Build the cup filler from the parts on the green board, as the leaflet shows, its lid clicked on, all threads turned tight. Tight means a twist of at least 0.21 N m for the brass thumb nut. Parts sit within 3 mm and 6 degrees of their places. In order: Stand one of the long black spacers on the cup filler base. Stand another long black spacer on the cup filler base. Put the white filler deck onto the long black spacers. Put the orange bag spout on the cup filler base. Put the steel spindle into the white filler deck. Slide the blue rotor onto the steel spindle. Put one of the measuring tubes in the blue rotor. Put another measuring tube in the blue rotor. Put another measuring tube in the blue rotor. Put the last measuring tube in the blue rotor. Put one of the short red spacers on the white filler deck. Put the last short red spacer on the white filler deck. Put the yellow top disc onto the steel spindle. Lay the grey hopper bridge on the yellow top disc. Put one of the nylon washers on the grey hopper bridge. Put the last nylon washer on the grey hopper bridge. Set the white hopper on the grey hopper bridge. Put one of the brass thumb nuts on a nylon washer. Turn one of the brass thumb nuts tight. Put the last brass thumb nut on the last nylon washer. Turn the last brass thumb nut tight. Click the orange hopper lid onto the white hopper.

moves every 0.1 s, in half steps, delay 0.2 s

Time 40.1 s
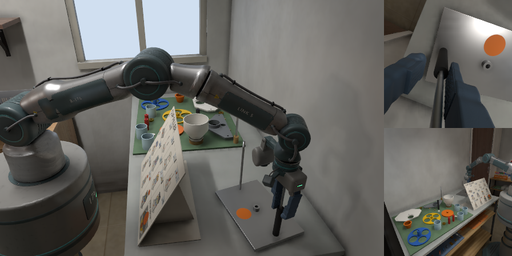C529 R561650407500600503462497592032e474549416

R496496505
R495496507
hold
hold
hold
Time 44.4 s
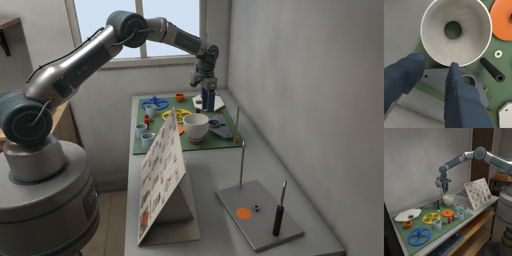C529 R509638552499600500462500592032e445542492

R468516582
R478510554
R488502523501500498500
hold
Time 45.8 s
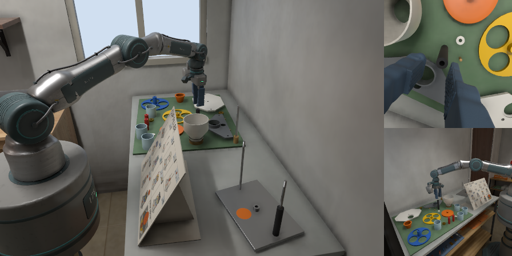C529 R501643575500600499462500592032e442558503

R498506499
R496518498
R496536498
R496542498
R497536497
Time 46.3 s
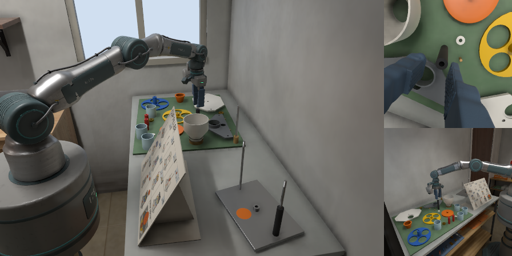C529 R501646575500600500462500592032e442560504

R498522495
R499508493
hold
hold
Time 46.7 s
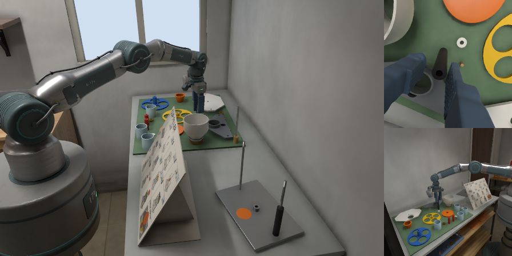C529 R501653575500600499462500592032e443563504

R497496497502500501468
hold
hold
hold
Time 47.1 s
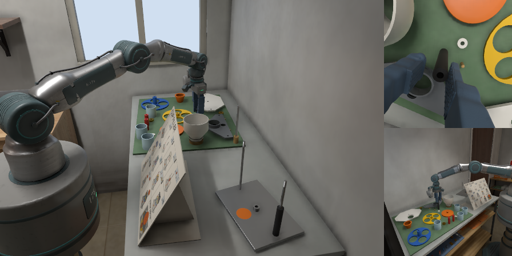C529 R501653575499600500462500592028e443562504

hold
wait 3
R497484497
R497466497
R497438497
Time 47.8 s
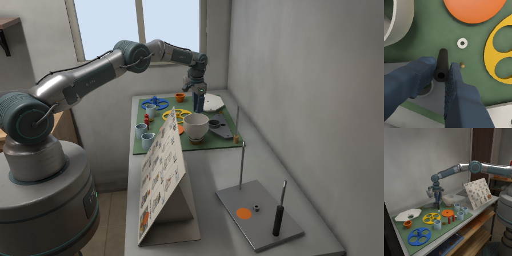C529 R501653575499600500462500592018e443562504

R499416493
R505390478
R510378454
R521386424
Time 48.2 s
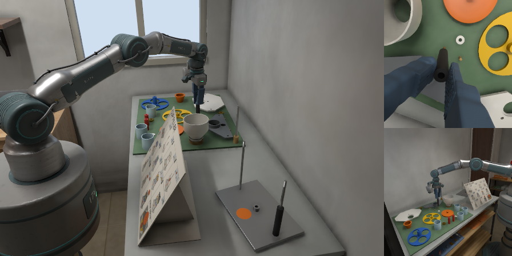C529 R502636574500600500462500592018e442553501

R529406399
R535426385
R538440377
R540452372
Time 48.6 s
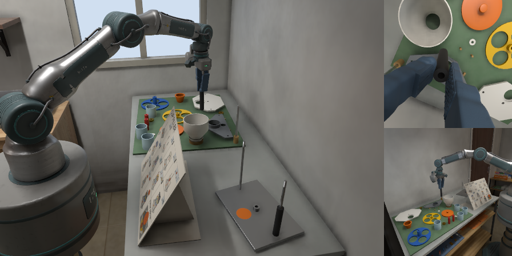C529 R508616555499600501462499592018e441532488

R539458369
R539460369
R541460370
R541462370
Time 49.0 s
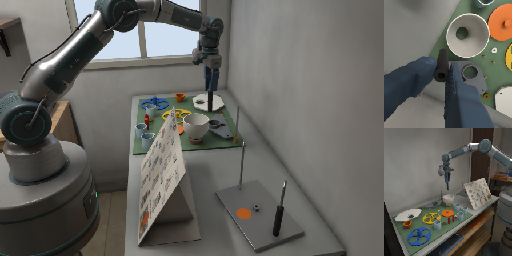C529 R517607528499600501462499592018e442519473

R541462370
R542462368
R540462367
R541462370
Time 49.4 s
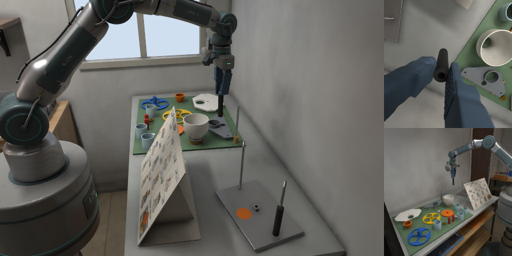C529 R526600501499600501462499592018e443513459

R541464370
R541468370
R541478372
R531506396
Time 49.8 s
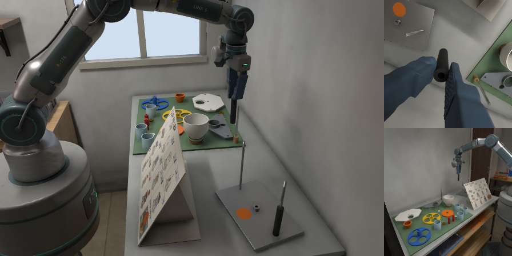C529 R536593474499600501462498592018e446510447

R522530427
R510530465
R502514490498498499500
hold
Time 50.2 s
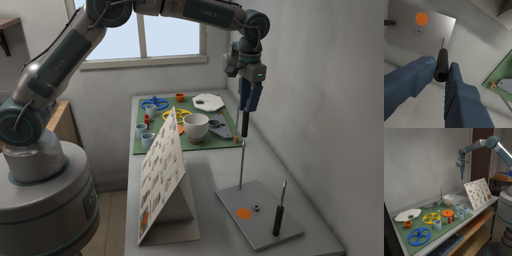C529 R541597457499600501462498592018e449512440

hold
R497498501
hold
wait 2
R496498500
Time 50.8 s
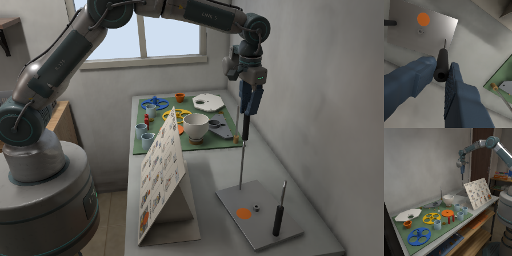C529 R541597457499600501461499592018e449512440

R497498503
hold
hold
hold
R496498498
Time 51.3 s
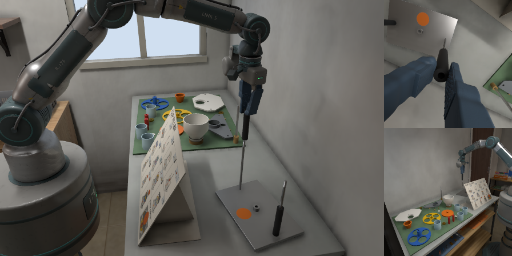C529 R541597458499600501461499592018e449512440

R494502498
R494504498502502501500
R496504498
R497506497
R496508498
R496508498
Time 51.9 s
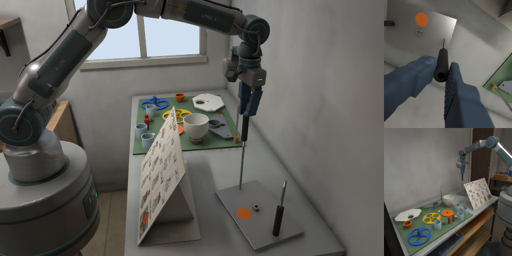C529 R541599457499600501462498592018e449513440

R498506499
R498506499
hold
hold
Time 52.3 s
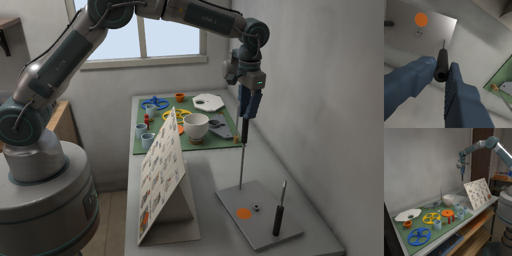C529 R541601457499600501462498592018e450513440

hold
R496510498
R498526499
R498550499
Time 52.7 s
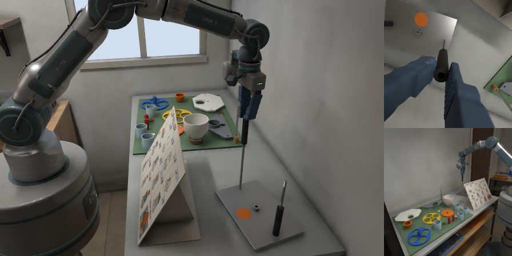C529 R540602457499600501462498592018e450513440

R498568499
R496590500
R498598499
R496580498
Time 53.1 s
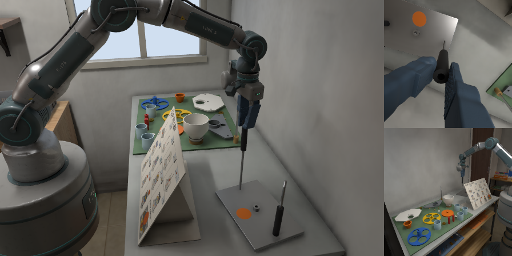C529 R541616457499600501462498592018e453517441

R494578500
R496580500
R496580500
R496578498
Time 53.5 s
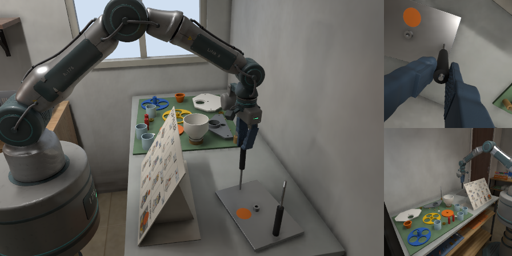C529 R541633457499600501462498592018e458522442

R496572500
R496552500
R496532500500500500514
R496512498
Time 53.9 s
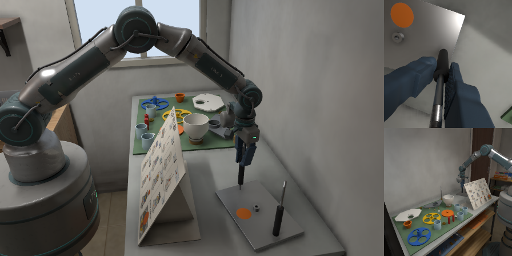C529 R540648457499600501462498592018e463529443

hold
hold
hold
R497498503
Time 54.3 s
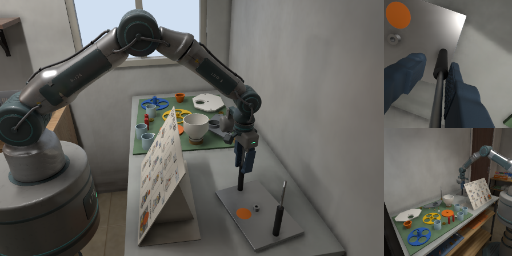C529 R540650457499600501462498592032e464530443

R496498505
hold
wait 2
R498478499
R498454499
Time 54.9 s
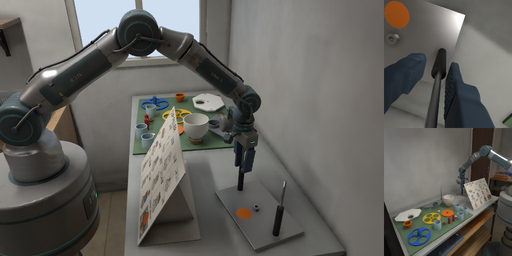C529 R540650458499600501462498592032e464530443

R498420499
R496394498
R498378499
R496382505502502501493
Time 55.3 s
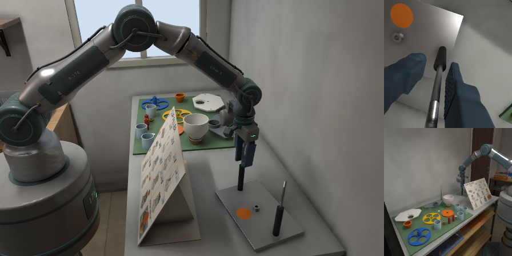C529 R540639458499600501462498592032e459523442

R491416533502516501500
R482456566500532500500
R474506601499548502500
R470542620500558500500
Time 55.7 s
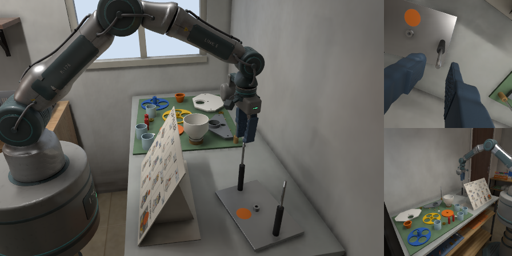C529 R539618462499600502469498595026e452516444

R467562626502562500500
R465564626502562500500
R468564622502560500500
R470562616502558498500
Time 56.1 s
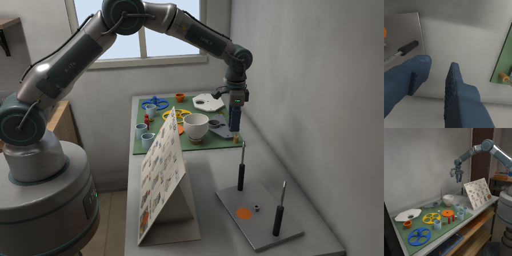C529 R533627487499600502511498599025e453521457

R475548592502546499500
R483530560502530499500
R491514527504516498500
hold
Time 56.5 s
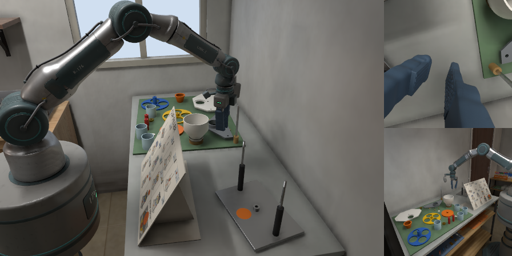C529 R528639509500600501546499589025e453529469

hold
hold
hold
hold
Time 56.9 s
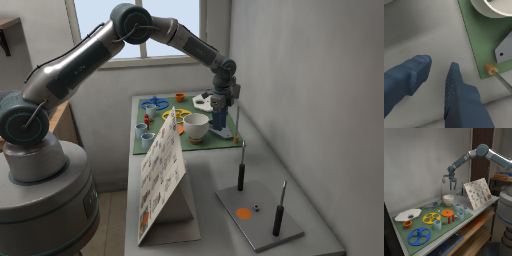C529 R527641511501600502550497587025e453529469

hold
R500496496
hold
hold
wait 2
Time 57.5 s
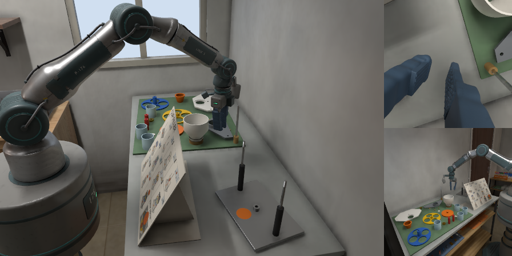C529 R527640511501600502550497587025e453529469

B500506500
B500516500
B500528500
B499538500
B499548499
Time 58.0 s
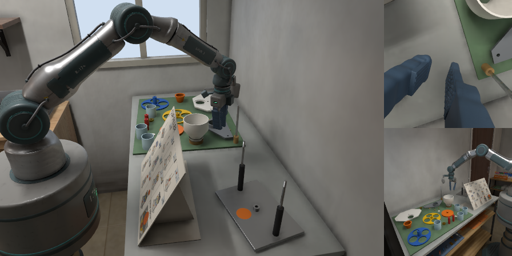C529 R526640516501600503550497587025e452529475

B499556499
B499562500
B499566500
B499568500
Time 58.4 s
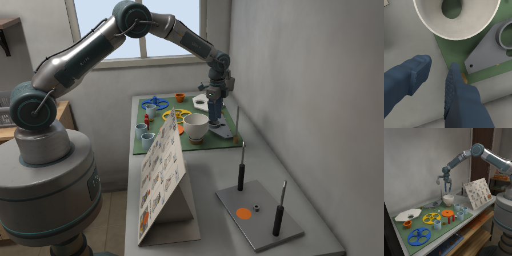C529 R522640539501600503550497586025e448529497

B499568500
B499566500
B499562500
B499555500
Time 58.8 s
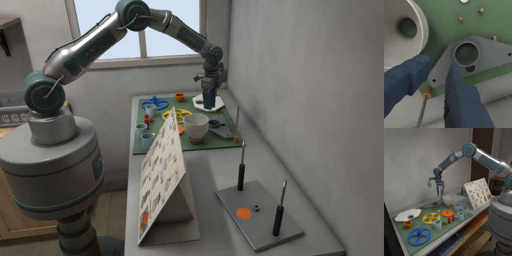C529 R517641567501600502550497586025e443529525

B499547499
B500537499
B500527500
B500515501
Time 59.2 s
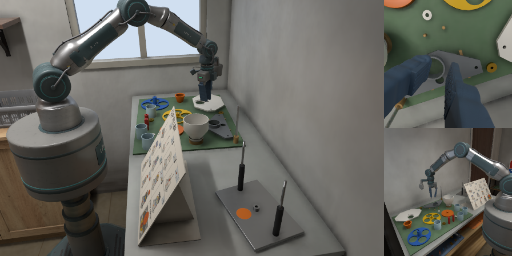C529 R514640587501600502550498586025e440529545

hold
hold
hold
hold
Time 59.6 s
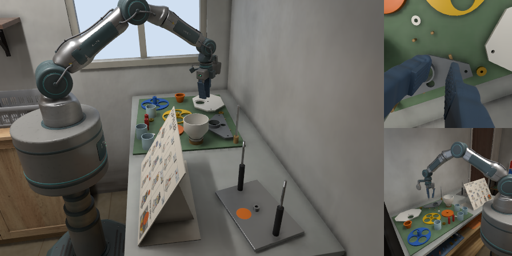C529 R513640590501600502550497586025e439529548

hold
hold
hold
R494504513500508500500
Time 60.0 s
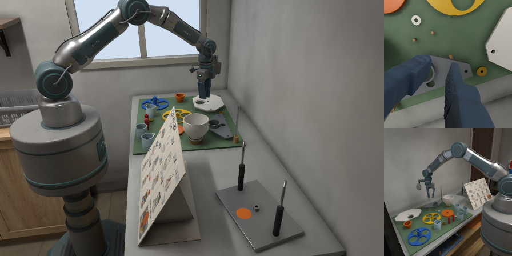C529 R513640591501600502550497586025e439529549

R489514534500518500500
R482528567500532500500
R476540590502544499500
R471546607502550499500
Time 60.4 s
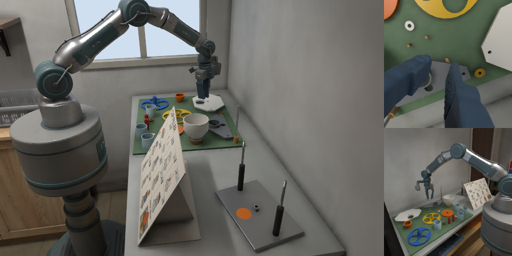C529 R511644598501600502561498579025e439533553

R471548611501554499500
R471548609501554499500
R470548607501554498500
R472546606501552498500
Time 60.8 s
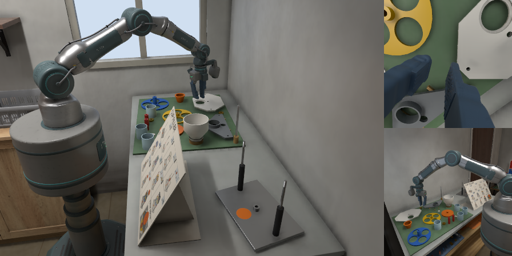C529 R506655621502600501586498551025e438546567

R473544600503550499500
R480534575503538499500
R486520548502524499500
R492506521502512500500
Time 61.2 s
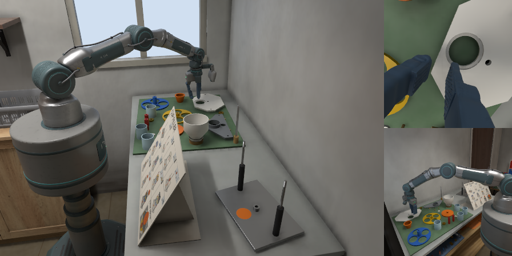C529 R500664642503600500598497518025e435566578

hold
hold
hold
R501506496
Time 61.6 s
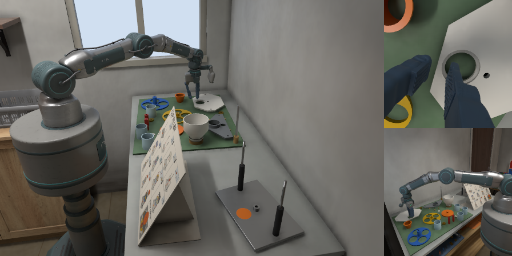C529 R500666645502600500599498513025e435570580

R503518496500500498500
R503536496
R498544498
R495538495
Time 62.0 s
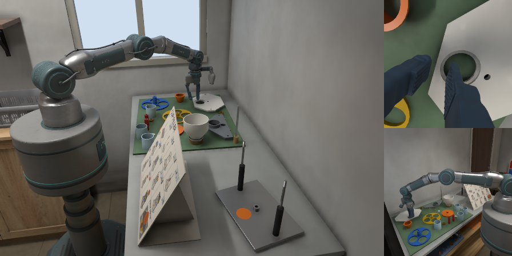C529 R500670645503600500599497513025e435574580

R494522497
R494506497
hold
R497496495500500500475
